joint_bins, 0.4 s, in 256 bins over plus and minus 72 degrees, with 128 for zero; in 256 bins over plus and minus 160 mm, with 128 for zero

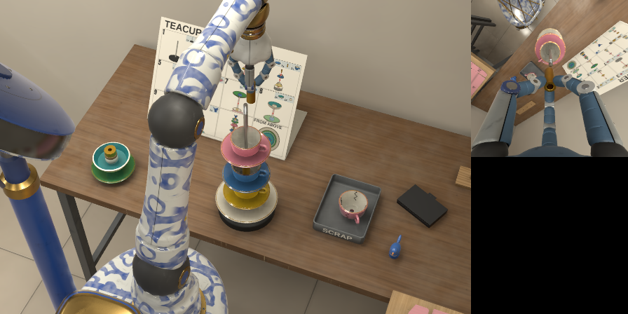R joints 8 13 4 77 -1 90 -20, 492 -35 465, 0 0 -100, 96 27 0, 14, tips 0 -15 146, 13 7 146, -13 8 146. Torso joints 537. Camera -632 -431 1686, 59 23 -78, 34 -94 -2

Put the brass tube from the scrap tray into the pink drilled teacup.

127 126 129 131 128 127 129 0 128 127 128 128 127 127 128 127 127 128
